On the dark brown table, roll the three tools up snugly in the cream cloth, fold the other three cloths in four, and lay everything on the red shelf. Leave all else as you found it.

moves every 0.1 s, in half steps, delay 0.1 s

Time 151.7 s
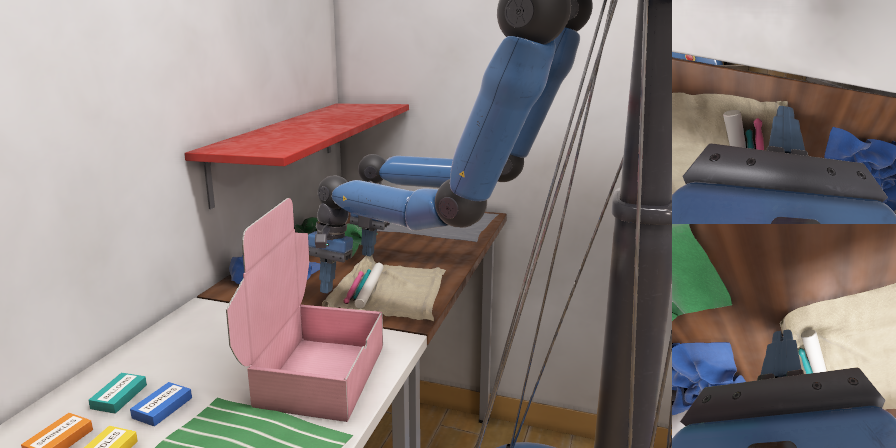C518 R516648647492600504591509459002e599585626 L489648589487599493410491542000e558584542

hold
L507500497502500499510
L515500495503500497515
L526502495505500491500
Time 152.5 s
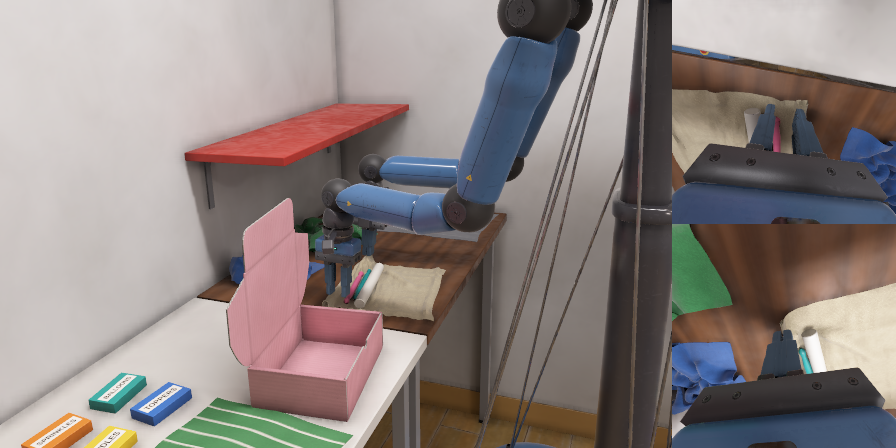C518 R516648647492600504591509459002e598585626 L497650587498600499409499542027e561585538

L508536498
L504530498
L502520499
L500516500
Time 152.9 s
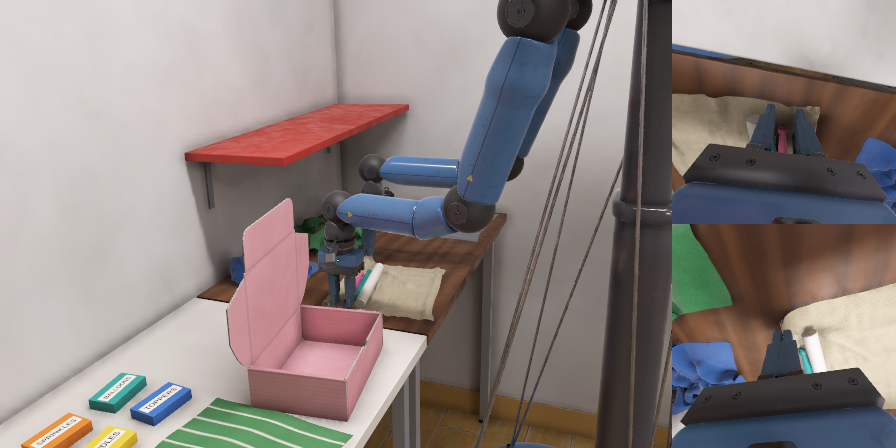C518 R516648647492600504591509459002e598585626 L498656587500600500409500542027e561585538

L500512500
L500508500
L500506500
hold
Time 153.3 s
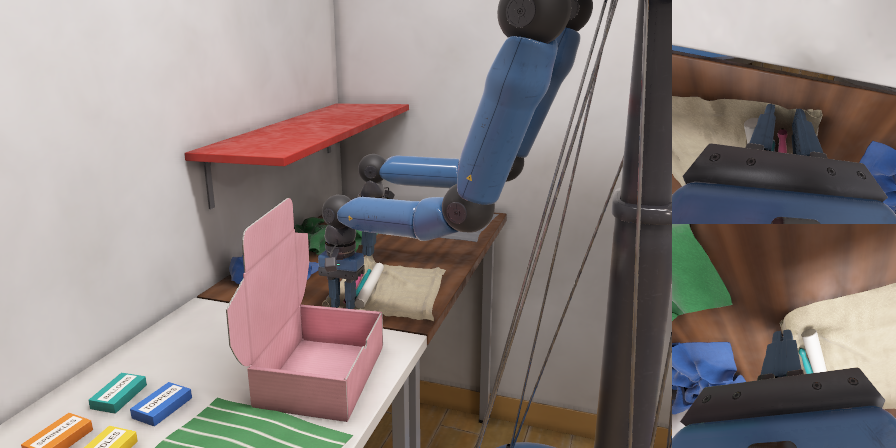C518 R516648647492600504591509459002e598584626 L498658587500600500409500542027e561585539

hold
hold
L500508500500500500496
hold
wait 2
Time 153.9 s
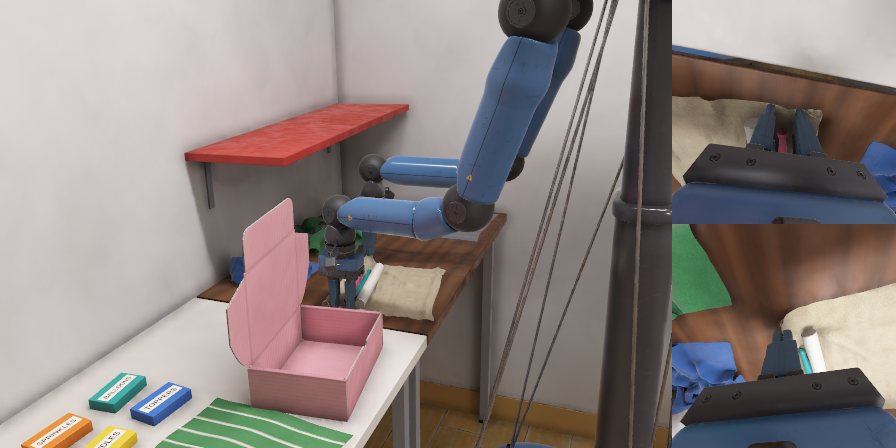C518 R516648647492600504591509459002e598584626 L498658587500600499409500542027e560585539

hold
hold
L500506500500500500496
hold
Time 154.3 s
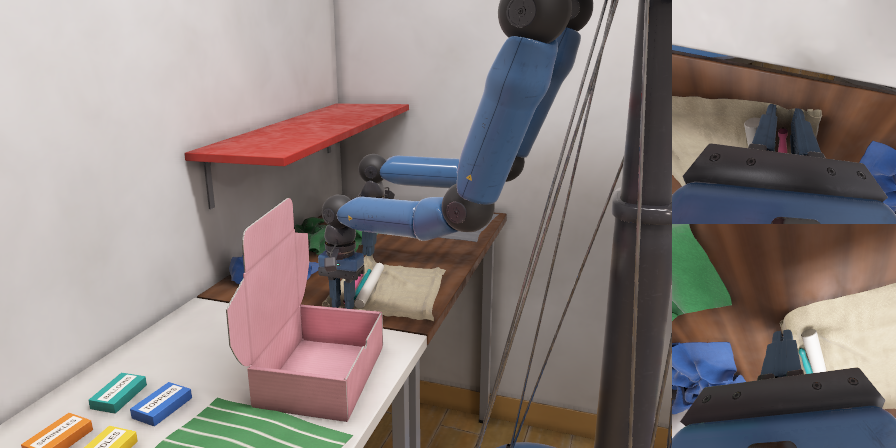C518 R516648647492600504591509459002e598585626 L498658587500600499409500542023e560585539

L500508500500500500496
hold
L501506497500500500496
hold
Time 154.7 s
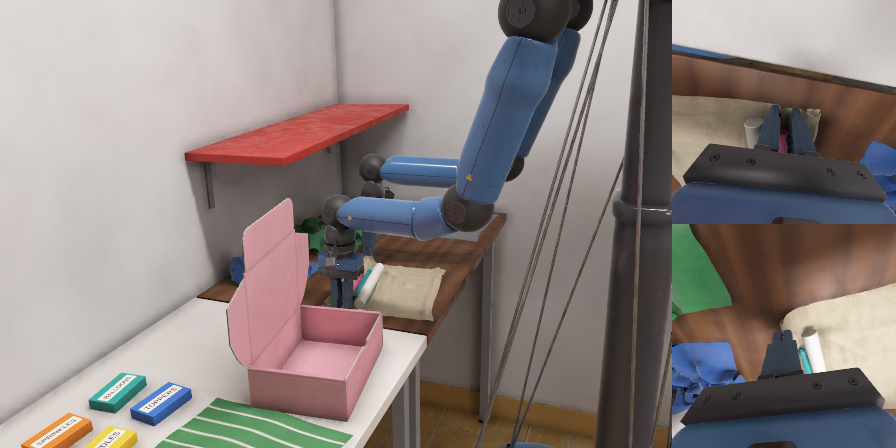C518 R516648647492600504591509459002e598585626 L498658587500600500409500542016e560585539

hold
L501508497500500500494
L502508499500500500494
hold
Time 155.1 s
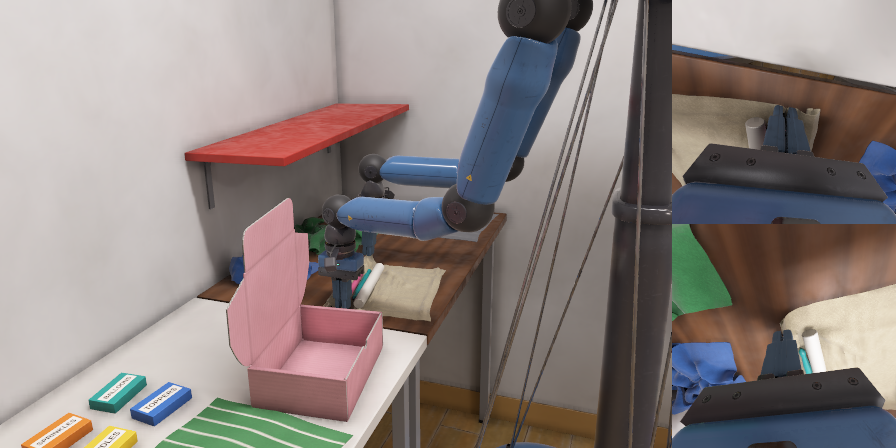C518 R516648647492600504591509459002e598585626 L498658587500600500409500542005e560585539

L499506498
hold
hold
hold
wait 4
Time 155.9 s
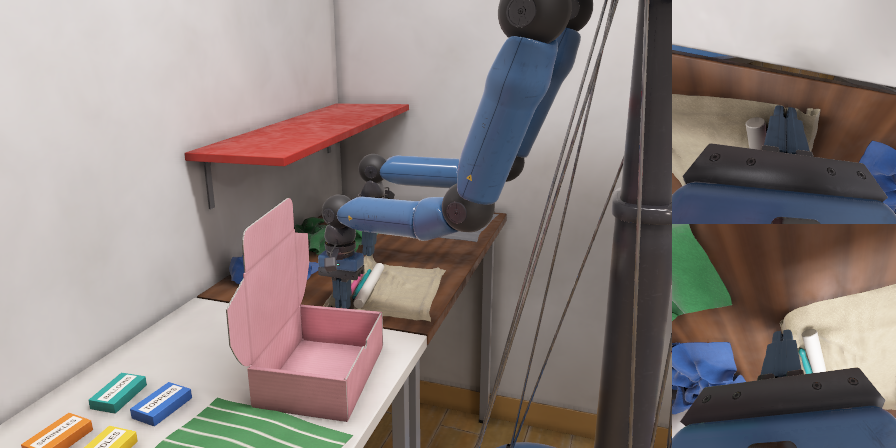C518 R516648647492600504591509459002e598585626 L498658587500600500409500542005e560585539

hold
hold
hold
hold
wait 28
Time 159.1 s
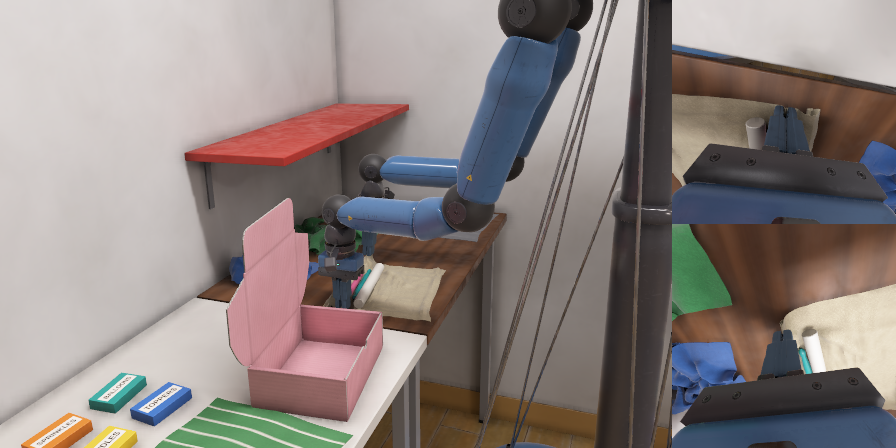C518 R516648647492600504591509459002e598585626 L498658587500600500409500542005e560585539

hold
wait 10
L499504498
L497500499499500503500
L496494500496500506500
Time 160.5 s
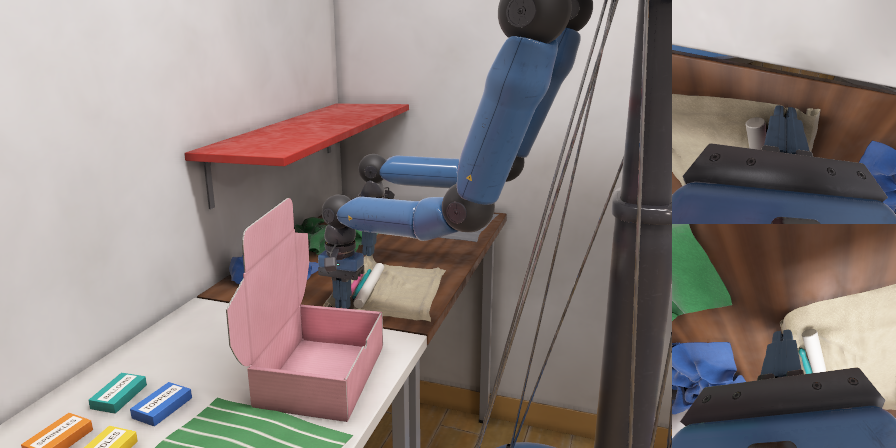C518 R516648647492600504591509459002e598585626 L498658587499600499409499542003e561585539

R500498500 L494486501494500507495
R501496502 L492478502493500510500
R501496502 L490476502494500511500
R500496500 L490476502495500509500
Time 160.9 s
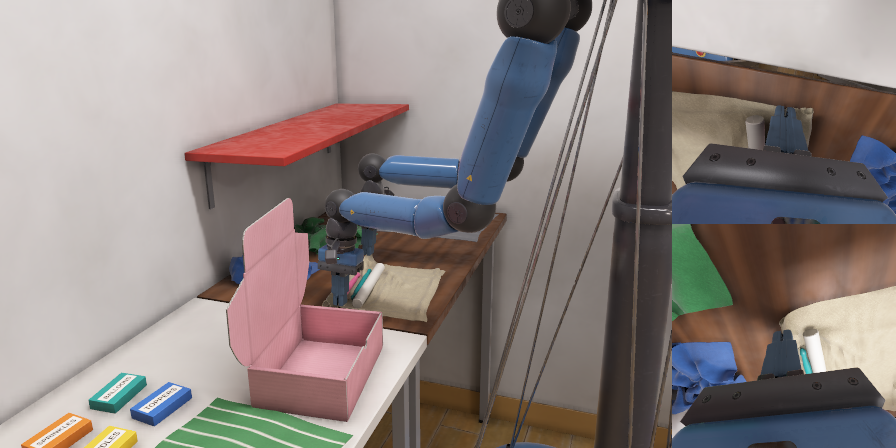C518 R516648647492600504591509459002e598585626 L496655587493600496409495542003e561585539

R499496498 L488476503
R499496498 L486478504497500503500
R500496500 L486480502497498503500
R500496500 L487480501499498503500
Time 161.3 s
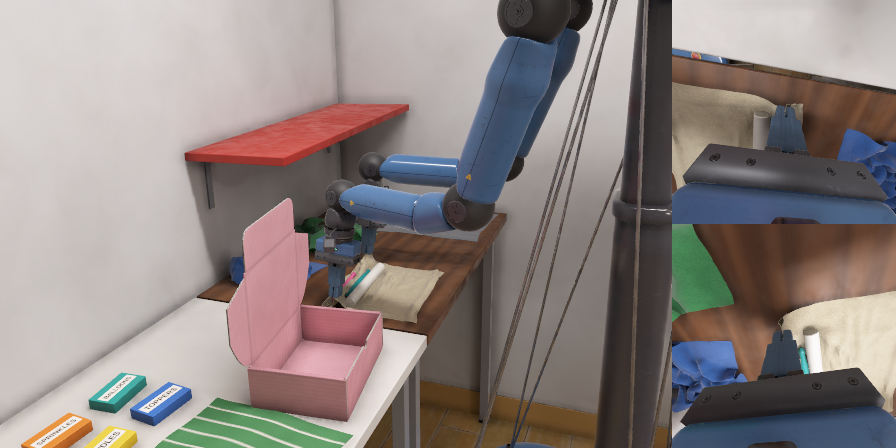C518 R516647647492600504591509459002e598585626 L494650588489599493410493542002e561585540

R502496499 L489482501499500503500
R502496499 L494488501
L496494500499500503500
R500498500
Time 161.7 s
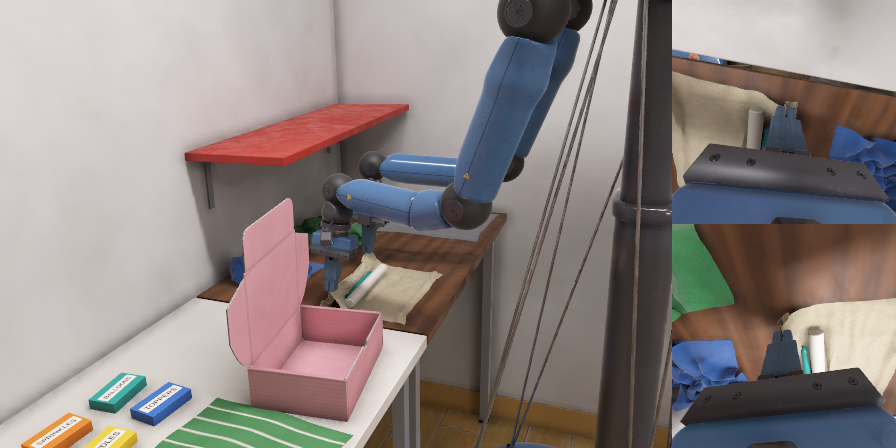C518 R516646647492600504591509459002e599585626 L492647588487599492409492542002e560585541

hold
hold
hold
hold
R499498498 L500496500
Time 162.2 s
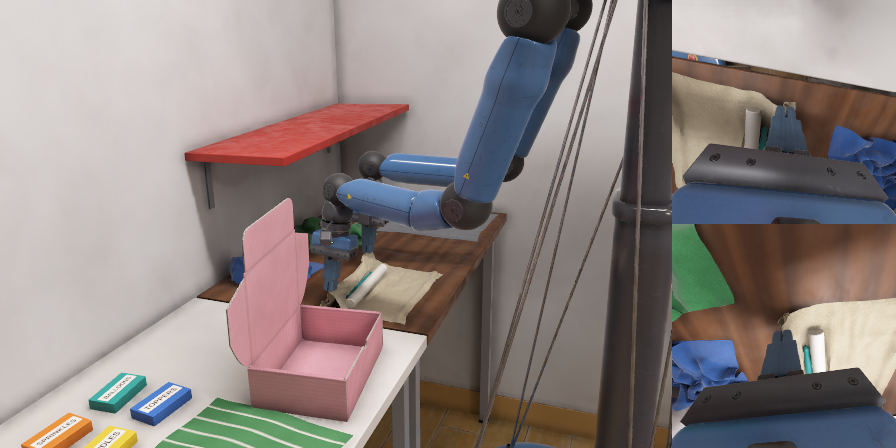C518 R516646647492600504591509459002e599585626 L491647588487599492409491542002e560585541

R499494498 L501494502
R497490499501500502500 L499488503503500501500
R497488499502500504500 L497484503503500503500
R497484499503500505500 L498482505504500505500
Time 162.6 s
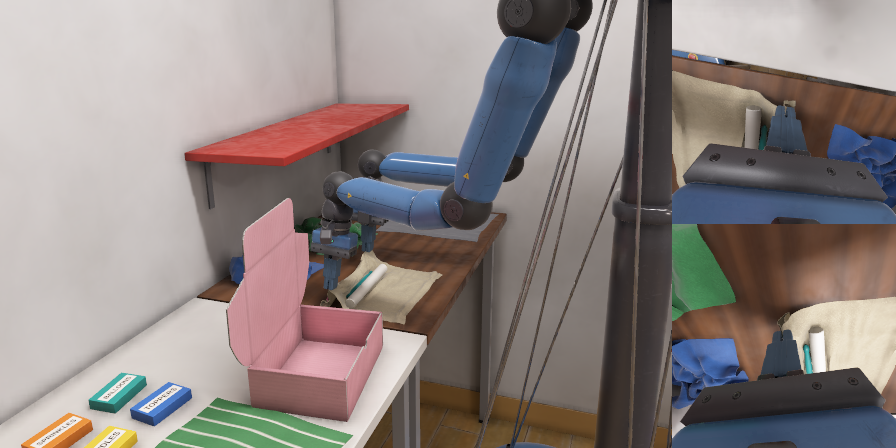C518 R516645647491600504591510459002e599585626 L491645588487599493410491542002e560585541

R497480497503500505500 L500480504504500505500
R498480496502500504500 L500478504504500505500
R498480496503500505500 L498478505504500505500
R497480497503500505500 L499478507503502505500
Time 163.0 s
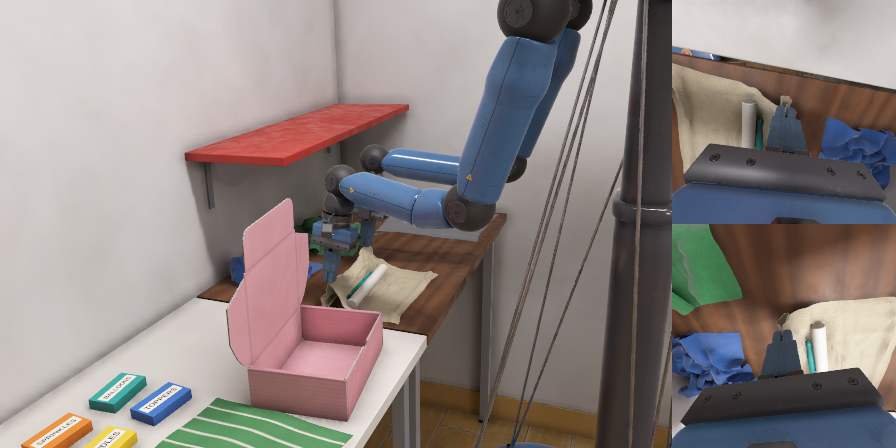C518 R515641646488599506590514459002e600585626 L491641589483599496410486541002e562585540

R497480497503500505500 L499478507502502504500
R497480497 L500480504503500503500
R499482498502500504500 L499484503503500503500
R497486499 L501490502503500503500
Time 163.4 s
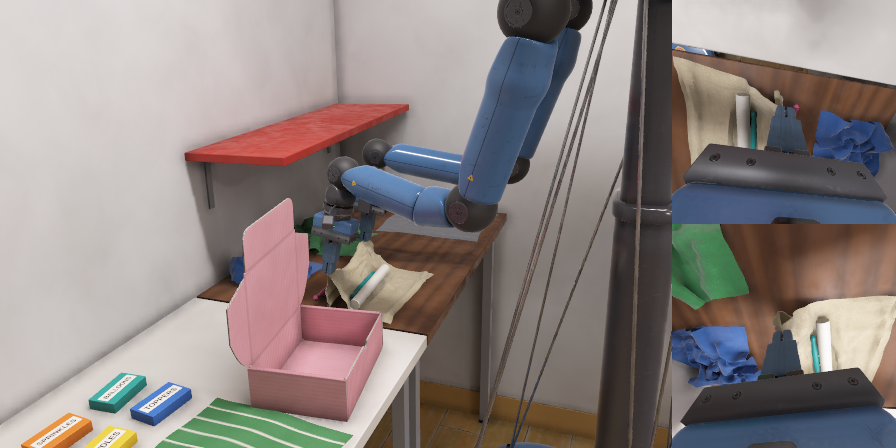C518 R514636646484598507589518459002e602586625 L491636591480598499411482541002e563586539

R499494498501500502500 L501492502
L500496500
hold
hold
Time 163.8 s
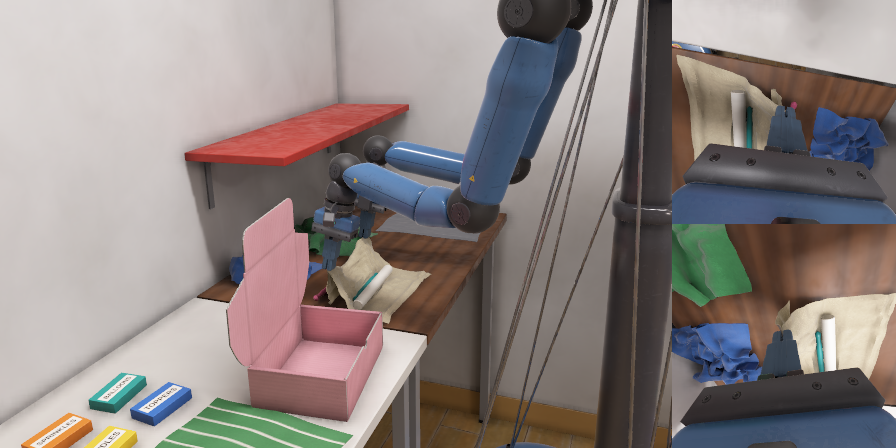C518 R514635645482598508589519459002e602586625 L491635591479598500411481541002e563586539

R501498502
hold
hold
hold
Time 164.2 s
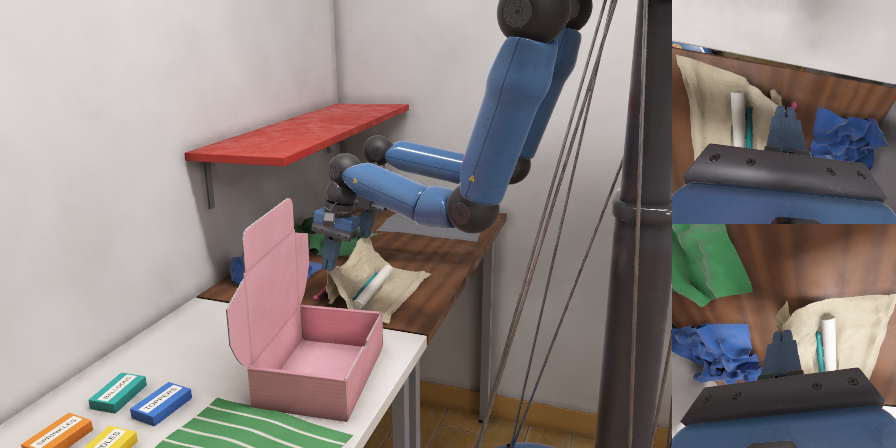C518 R514635646482598508589519459002e602586625 L491635591479598500411481541002e563586539

hold
hold
R493504503 L493504503
R485512507501500502500 L485512507501500502500
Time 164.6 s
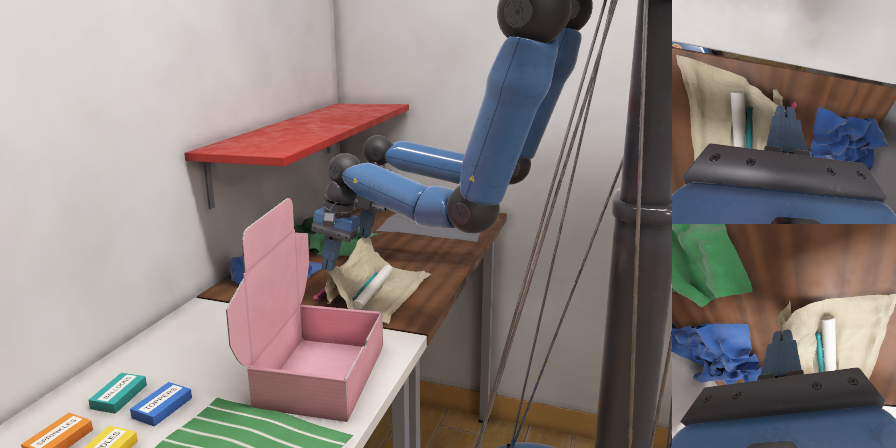C518 R514635646482598508589519459002e601586625 L491635591479598500411481541002e562586539

R482526508502500504500 L482528508502500504500
R485540507503500505500 L485540507504500505500
R500546500503500507500 L500544500507500506500
R516542492503500507500 L515542491507502506500
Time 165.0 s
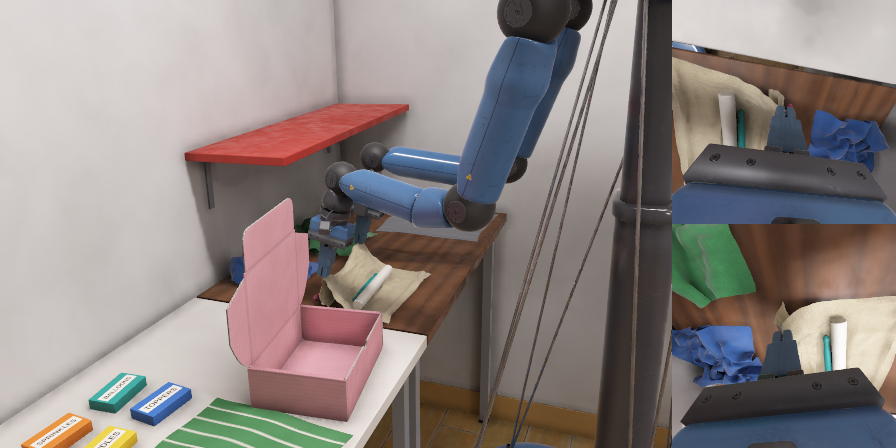C518 R510642647480598509589522459002e602586625 L487642593477597502411478541002e562586539

R522528490503500505500 L523528487506502504500
R520514491502500504500 L520512491504500505500
L511506495
R502502499 L502502499500500500500
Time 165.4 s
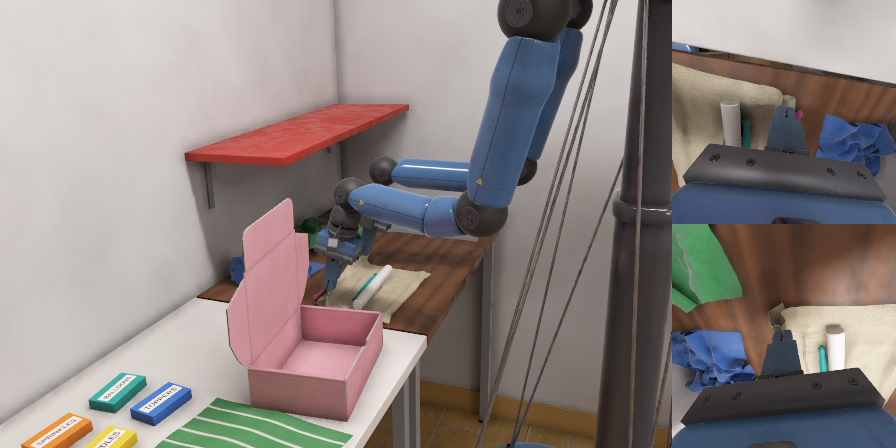C518 R515647645477597511588526460002e607587623 L491647591474596506412474540002e567587535

hold
hold
hold
hold
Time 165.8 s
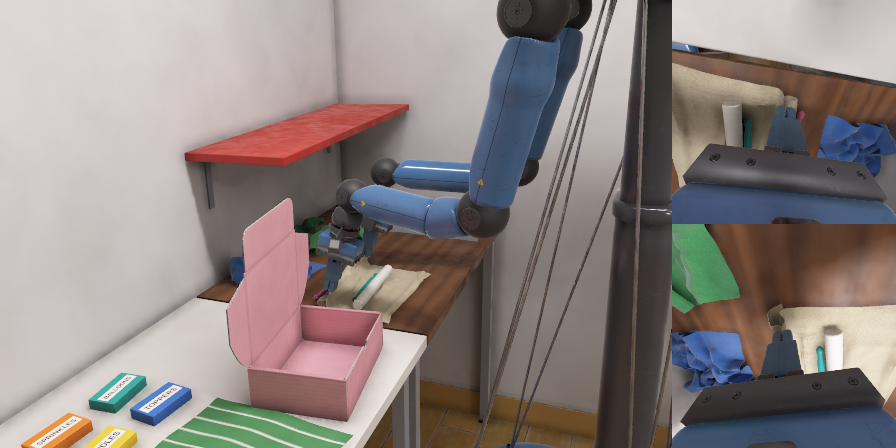C518 R514648645477597511588526460002e607587623 L491648591474596506412474540002e567587535

R507498497 L507498497
R513498494 L515498495502502499500
R523498487 L530498488503502497500
R535498481499500498500 L541498483505500496500
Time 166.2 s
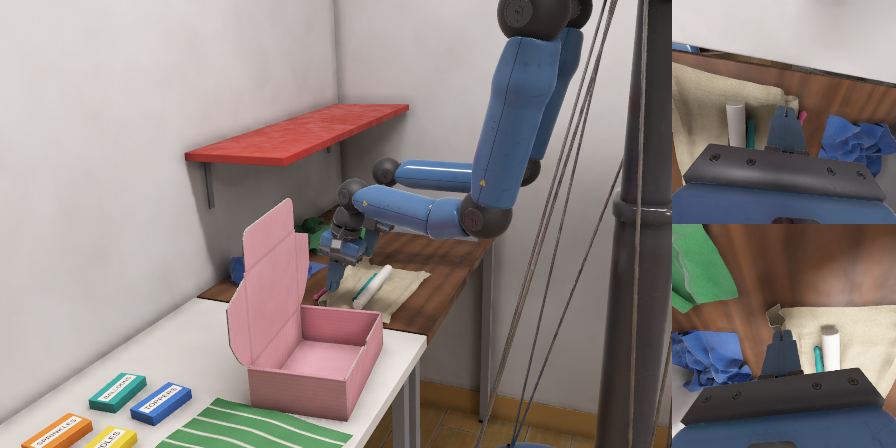C518 R516647645476597511588526460002e608587623 L493647590474596506412474541002e568588534

R545496477 L552498478505500496500
R553500476499500498500 L559500475505502496500
R558508473498500496500 L562508471502502495500
R558516473497500493500 L558516473497500495500
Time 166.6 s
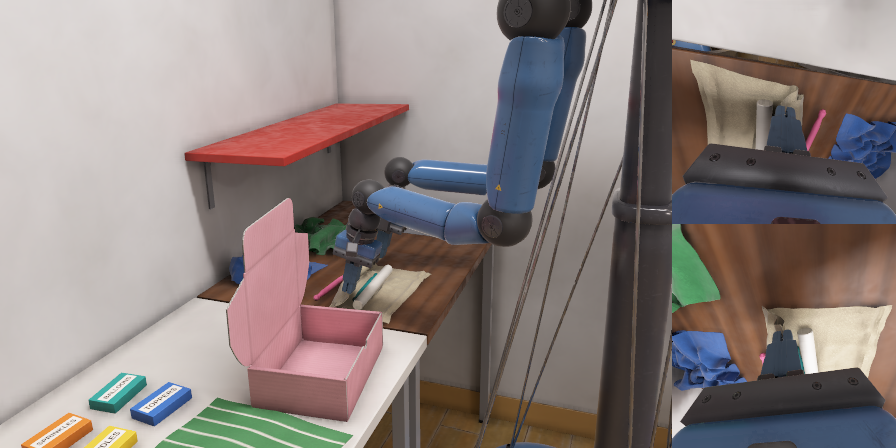C518 R527647639478597510588524459002e620589621 L505647585478597510412476541002e579590524

R545526479497500493500 L544526480497500493500
R529534487497500493500 L529534487497500493500
R515536493497500493500 L515536493497500493500
R505532497497500495500 L505530497497500495500
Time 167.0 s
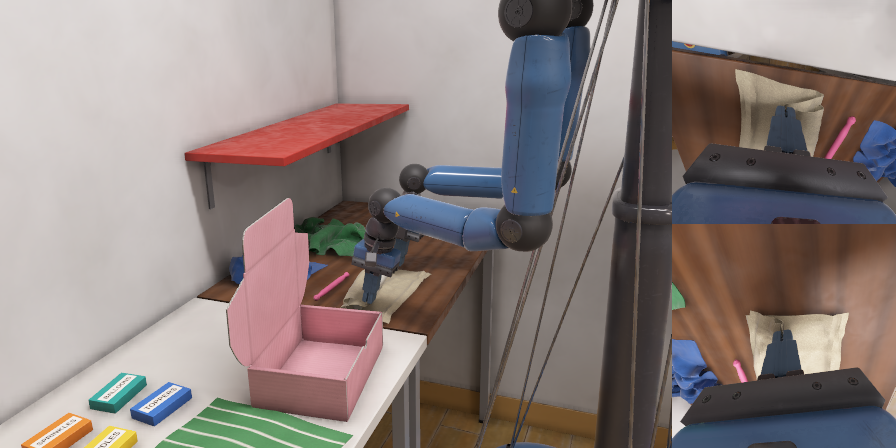C518 R536653635483598508589519459002e624590620 L514654581483598508411481541002e582590522

R502522499497500495500 L502522499497500495500
R502514499 L502516499497500495500
R506508499499500498500 L505510497
R511504495499500498500 L512508492
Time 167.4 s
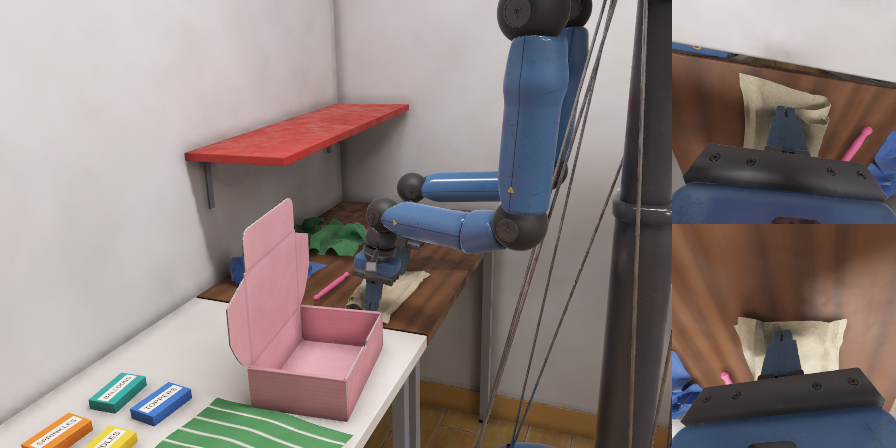C518 R536658635486599507590515459002e623589620 L514658581487599506410485541002e581590523

R516504492 L519508489
R522504490498500496500 L523508487497500497500
R526504490 L528508485496500495500
R530504488498498496500 L530508484497500495500
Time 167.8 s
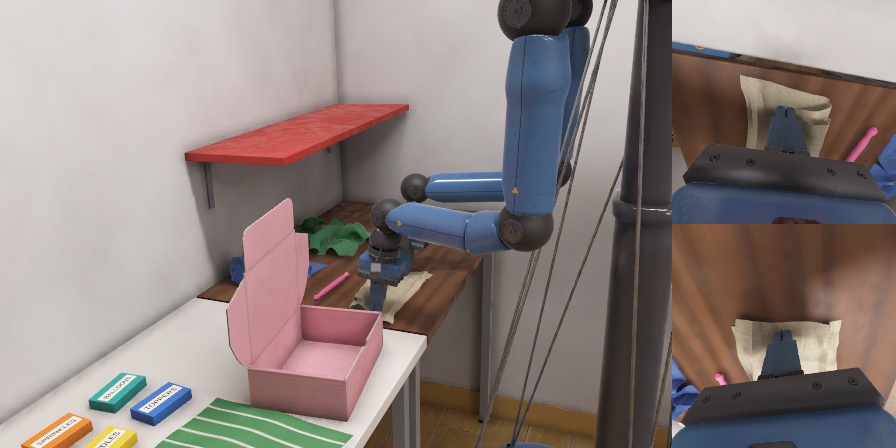C518 R540658633488599506590514458002e626590620 L518657579487599506410486541002e584590520

R533504485498498496500 L534508482497500495500
R536504483498500496500 L537508481496500495500
R538504482498500496500 L539508480496500495500
R540504482497500495500 L541508479497502495500
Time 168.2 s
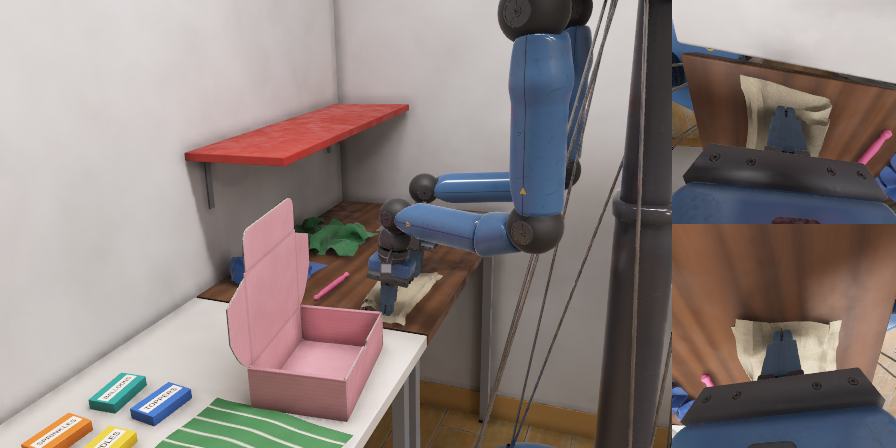C518 R546658631489599505590512459002e631590619 L524658576489599505410488541002e587589517

R542504481 L545508477497500495500
R545504479498500496500 L546508476496500495500
R544504480498500496500 L545508477
R540504482498500496500 L541508479496500495500
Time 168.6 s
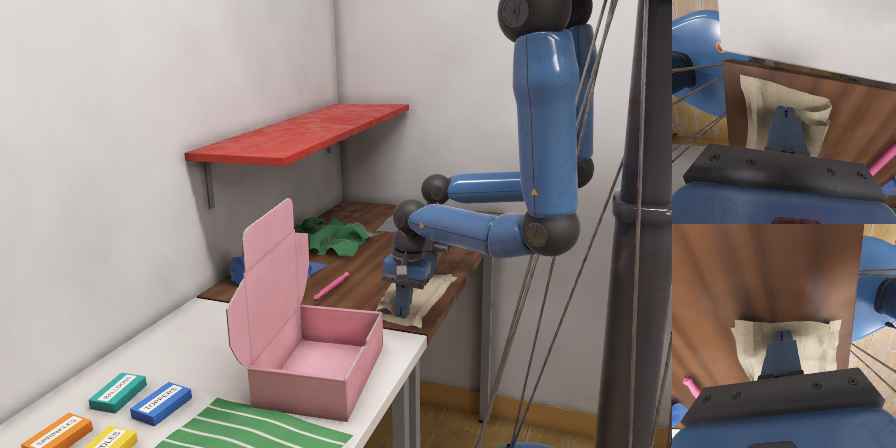C518 R554658627491600504591510459002e638589619 L533658572491600504410490541002e592589512

R529504487 L532508483
R519504493 L521508488
R509504496
R505504497
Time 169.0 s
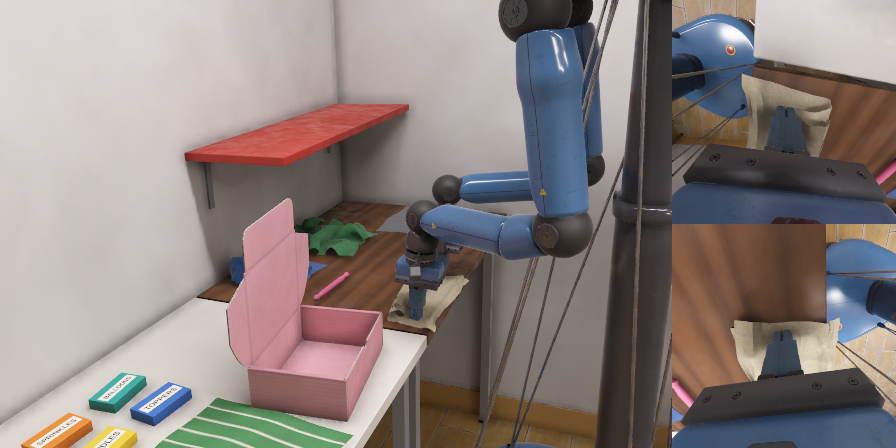C518 R560658624492600504591509458002e644588619 L539658569493600503409492541002e595588507

hold
hold
R502504499499500498500
hold
R502502499
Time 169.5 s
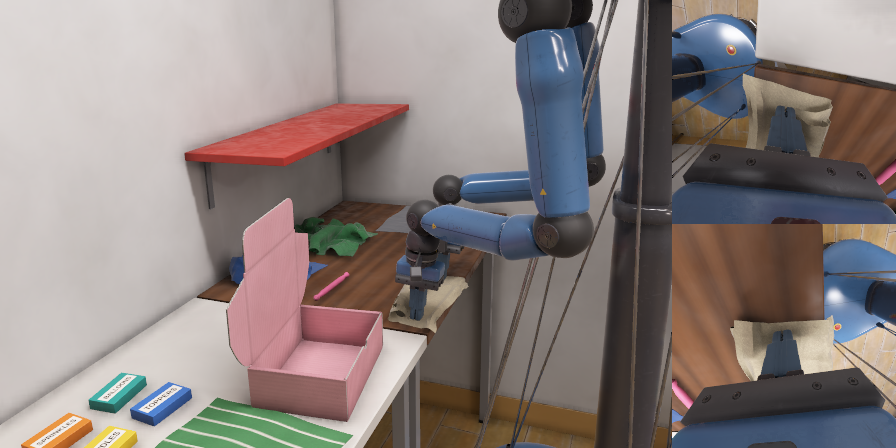C518 R561658624493600504591508458002e644588619 L539658569493600503409492541002e595588507

R502500499 L503504497
R502494499 L503498497500500500500
R500484500501500502500 L501488497501500502500
R496472502503500505500 L498474501502500504500
R495460503503500507500 L493460503503500507500
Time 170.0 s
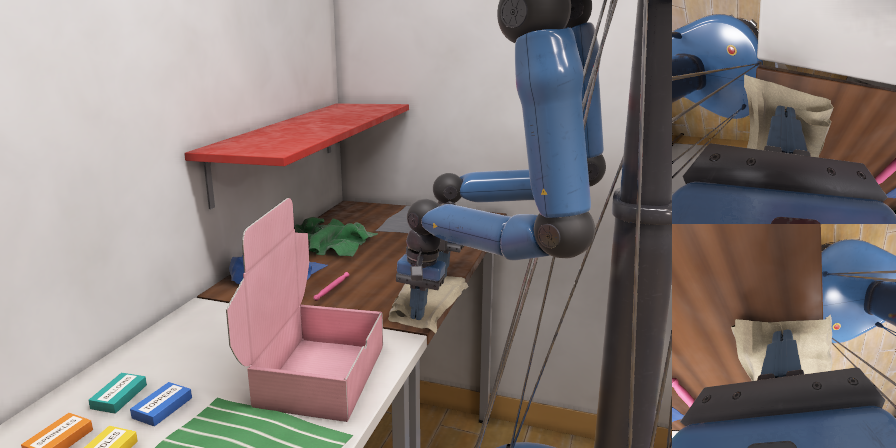C518 R561656624492600504591508458002e645588619 L539656569492600503409492541002e595587506

R489450505504500509500 L487450506505500511500
R480444509506500513500 L480444509506500513500
R473442513507500515500 L473442513506500513500
R467450515507500515500 L467450515507500515500
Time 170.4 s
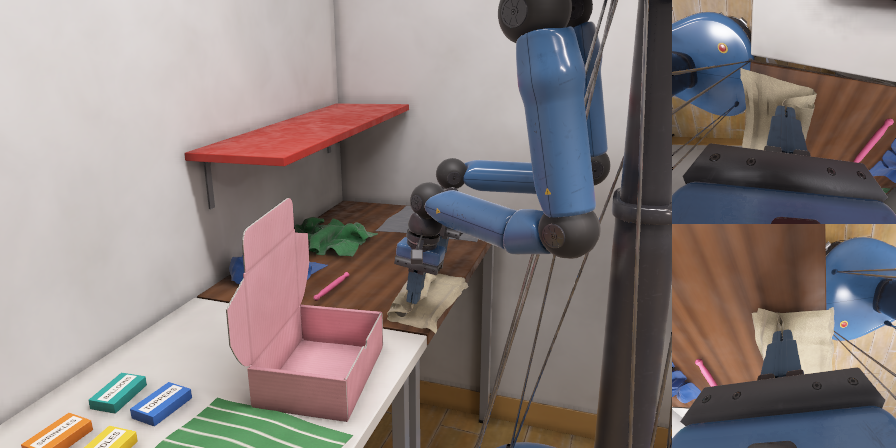C518 R557644625483598508589518459002e647588619 L536644571484598508411482541002e596587505

R462460518508500518500 L462460518508500518500
R455470521510500522500 L456470520510500522500
R451478523512500525500 L451478523510500526500
R449488524513500529500 L448488526513500529500
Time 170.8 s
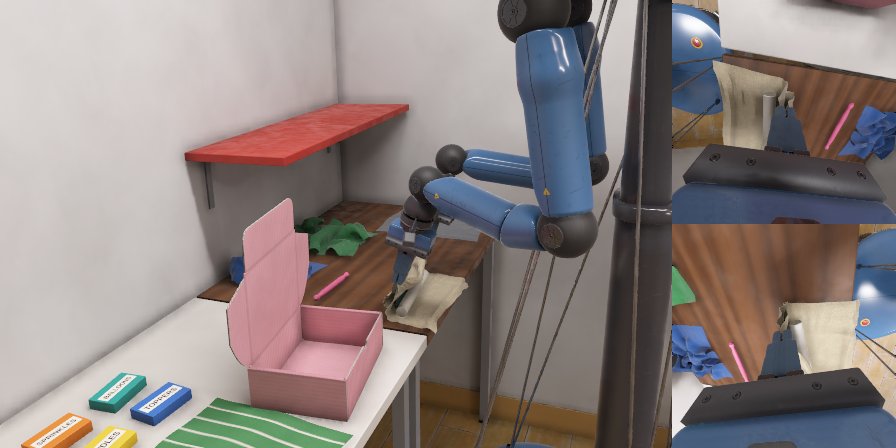C518 R548636630470594514586534461002e646588619 L527636575470594514414467539002e596587505

R449496523513500529500 L450496525513500529500
R454506519512500525500 L455506521512500525500
R461514516510500522500 L462514518510500522500
R473516513508500516500 L472516511508500516500
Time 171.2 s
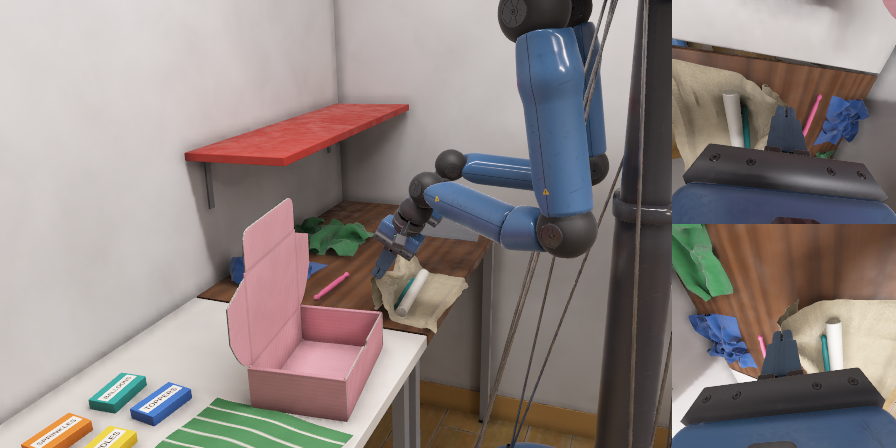C518 R538636634452585522577553465002e646588619 L516636580452585522423447535002e596587505

R484512508504500509500 L484512508504500509500
R493504503 L495506503502500504500
R498500501501500502500
hold
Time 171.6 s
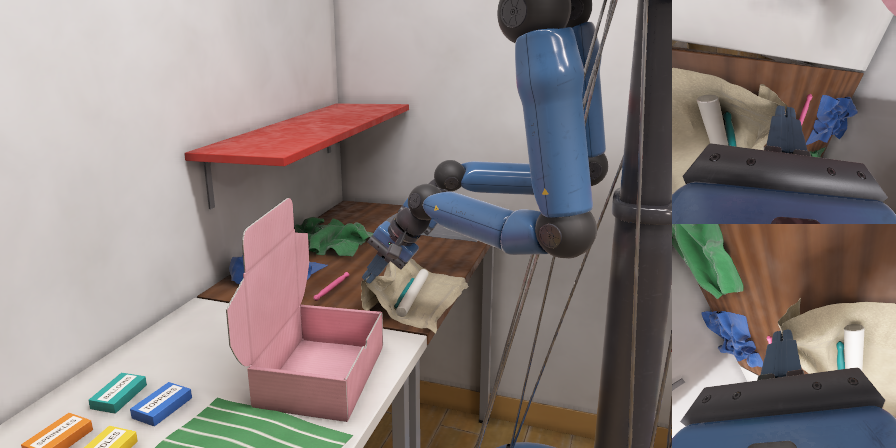C518 R534638636447581525574559466002e646588619 L513638581447581524426441534002e596587506

hold
hold
hold
hold
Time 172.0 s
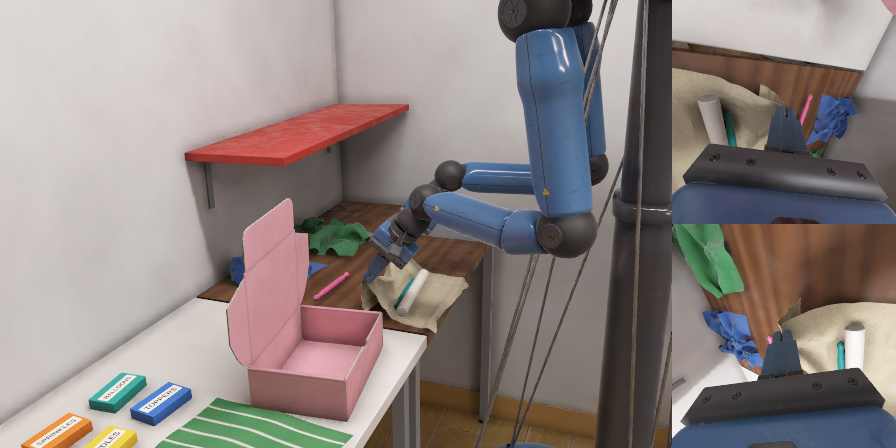C518 R534638636446581525573559466002e646588619 L513638581447581524426441534002e596587505

hold
R500504504 L496504502501500502500
R497512508501500502500 L494510501
R496520511503500505500 L491518500502500504500
R501526511503500505500 L495526498503500507500
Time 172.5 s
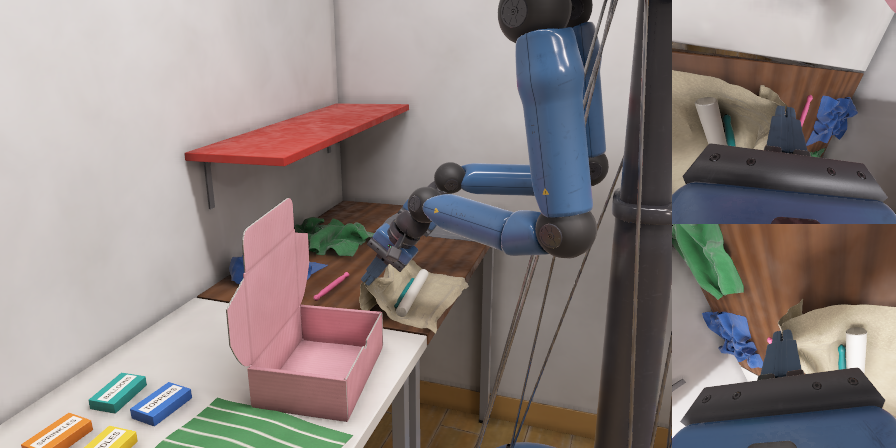C518 R534640637445580525573560467002e646588619 L512640581446580525427441534002e596587506

R513530500503500505500 L510530493503500507500
R528530489503500507500 L525530488503500505500
R536528483503500507500 L534526484503500505500
R538524482503500505500 L538522482503502505500
